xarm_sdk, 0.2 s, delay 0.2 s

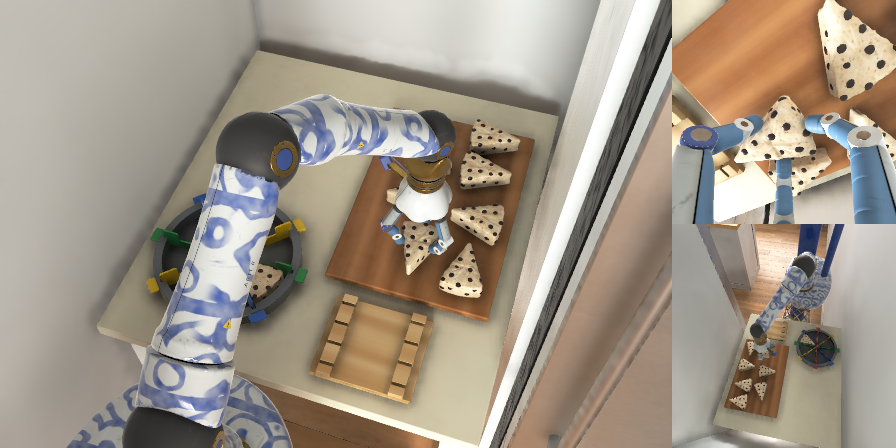R 580 -171 72, 0 0 -100, 47 -88 0, 50, tips 0 -33 147, 29 16 146, -29 17 146. Base. Camera -169 -293 1167, 54 20 -82, 30 -95 -3
arm.set_servo_cartesian([579.6, -170.6, 72.1, -180.0, -0.2, 27.8])
arm.set_gripper_position(302)
arm.move_thumb(0.0, -33.3, 146.6)
arm.move_index(28.8, 16.4, 146.1)
arm.move_middle(-28.7, 16.6, 146.3)
base.move(0.0, 0.0, 0.0)

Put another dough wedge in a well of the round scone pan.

arm.set_servo_cartesian([570.8, -82.7, 107.8, -179.8, -0.1, 21.0])
arm.set_gripper_position(210)
arm.move_thumb(0.0, -28.1, 145.4)
arm.move_index(22.6, 12.9, 144.6)
arm.move_middle(-21.9, 12.4, 144.5)
base.move(-0.1, 0.0, 0.0)
